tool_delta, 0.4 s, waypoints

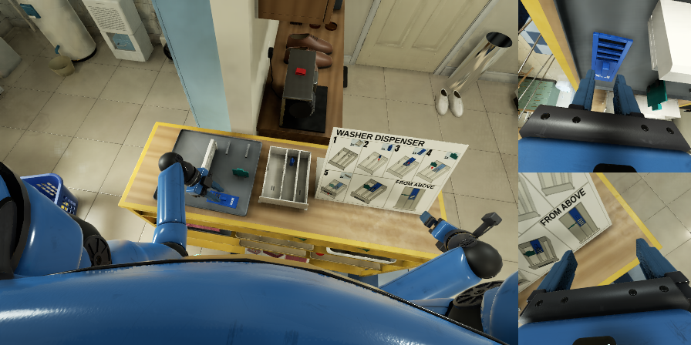R 543 716 185, 36 78 51, 81 2 -59, 94. L -156 858 343, 54 83 -13, 25 -1 97, 32. Base. Head 9 63. Camera 907, 0 89 45, 100 0 0

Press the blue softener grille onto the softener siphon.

R500501500 L499500504500501500500 B500499500 E496500
